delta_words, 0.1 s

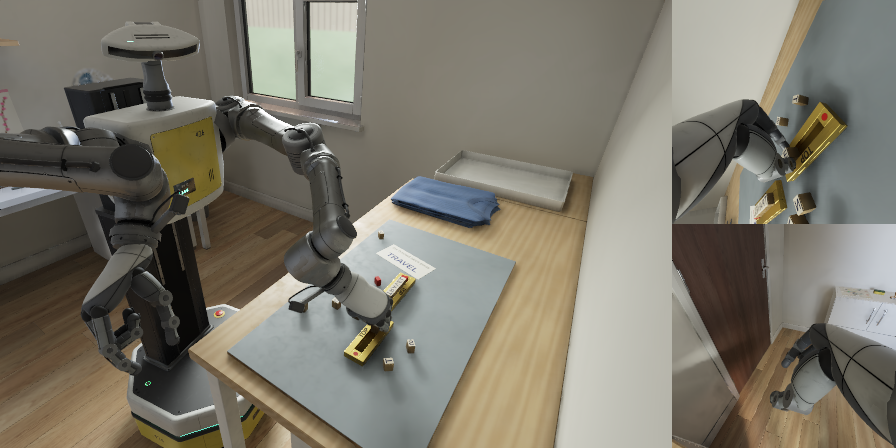R -242 401 346, 45 85 -28, -53 0 -85, 26, tips 14 21 134, 17 80 135, 7 47 80, -11 44 71. L 101 581 580, 29 86 42, -83 2 55, 6, tips 16 -34 134, 17 -64 136, 7 -49 68, -11 -46 61. Base. Camera 622, 1 50 87, 100 -2 0

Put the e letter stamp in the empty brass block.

R right 1 open 1t500500500i500500500m500500500r500500500 L right 1 down 2 away 2 tipaway 0 open 1t500501500i500499500m500500500r500500500 B500500500
